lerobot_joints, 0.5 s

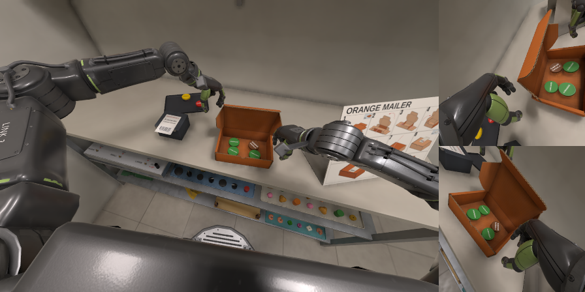R joints 62 56 -66 135 45 -79 56, 417 -156 989, 7 -2 -100, 95 32 6, 29, tips 15 16 125, 15 77 125, 6 43 74, -10 40 67, -21 39 60. L joints 97 40 -95 93 90 -52 9, 554 101 1041, 0 0 -100, -70 71 0, 46, tips 15 -17 125, 24 -77 125, 7 -78 125, -10 -40 66, -21 -39 59. Torso joints 452. Base. Head 8 54. Camera 97 9 1412, 59 8 -81, 14 -99 0
{"right_j1.pos": 61.8, "right_j2.pos": 56.1, "right_j3.pos": -65.7, "right_j4.pos": 135.5, "right_j5.pos": 44.6, "right_j6.pos": -79.5, "right_j7.pos": 55.6, "right_grip.pos": 30, "right_thumb_x.pos": 15.0, "right_thumb_y.pos": 16.3, "right_thumb_z.pos": 124.5, "right_index_x.pos": 15.2, "right_index_y.pos": 76.9, "right_index_z.pos": 125.2, "right_middle_x.pos": 6.3, "right_middle_y.pos": 43.5, "right_middle_z.pos": 74.4, "right_ring_x.pos": -9.6, "right_ring_y.pos": 39.8, "right_ring_z.pos": 66.5, "right_little_x.pos": -21.1, "right_little_y.pos": 39.2, "right_little_z.pos": 59.8, "left_j1.pos": 96.5, "left_j2.pos": 40.0, "left_j3.pos": -94.5, "left_j4.pos": 92.8, "left_j5.pos": 89.6, "left_j6.pos": -52.5, "left_j7.pos": 8.8, "left_grip.pos": 47, "left_thumb_x.pos": 15.2, "left_thumb_y.pos": -16.6, "left_thumb_z.pos": 124.8, "left_index_x.pos": 23.8, "left_index_y.pos": -76.8, "left_index_z.pos": 125.3, "left_middle_x.pos": 6.6, "left_middle_y.pos": -77.5, "left_middle_z.pos": 125.3, "left_ring_x.pos": -9.8, "left_ring_y.pos": -40.2, "left_ring_z.pos": 66.3, "left_little_x.pos": -21.3, "left_little_y.pos": -39.2, "left_little_z.pos": 59.5, "t1.pos": 452.2, "forward.pos": 0.0, "left.pos": 0.0, "turn_left.pos": 0.0, "pan.pos": 8.1, "tilt.pos": 53.6}

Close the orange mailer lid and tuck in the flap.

{"right_j1.pos": 68.7, "right_j2.pos": 60.7, "right_j3.pos": -60.7, "right_j4.pos": 111.1, "right_j5.pos": 79.6, "right_j6.pos": -68.0, "right_j7.pos": 5.9, "right_grip.pos": 30, "right_thumb_x.pos": 15.0, "right_thumb_y.pos": 16.1, "right_thumb_z.pos": 124.5, "right_index_x.pos": 15.2, "right_index_y.pos": 77.0, "right_index_z.pos": 125.2, "right_middle_x.pos": 6.2, "right_middle_y.pos": 43.4, "right_middle_z.pos": 74.6, "right_ring_x.pos": -9.7, "right_ring_y.pos": 40.3, "right_ring_z.pos": 66.2, "right_little_x.pos": -20.7, "right_little_y.pos": 39.2, "right_little_z.pos": 59.3, "left_j1.pos": 96.1, "left_j2.pos": 40.1, "left_j3.pos": -94.2, "left_j4.pos": 92.4, "left_j5.pos": 90.0, "left_j6.pos": -52.2, "left_j7.pos": 8.4, "left_grip.pos": 48, "left_thumb_x.pos": 15.3, "left_thumb_y.pos": -16.6, "left_thumb_z.pos": 124.8, "left_index_x.pos": 23.6, "left_index_y.pos": -77.1, "left_index_z.pos": 125.2, "left_middle_x.pos": 6.6, "left_middle_y.pos": -77.6, "left_middle_z.pos": 125.3, "left_ring_x.pos": -10.4, "left_ring_y.pos": -40.3, "left_ring_z.pos": 66.1, "left_little_x.pos": -20.6, "left_little_y.pos": -38.8, "left_little_z.pos": 59.6, "t1.pos": 452.1, "forward.pos": -0.1, "left.pos": 0.1, "turn_left.pos": 0.0, "pan.pos": 8.0, "tilt.pos": 53.6}
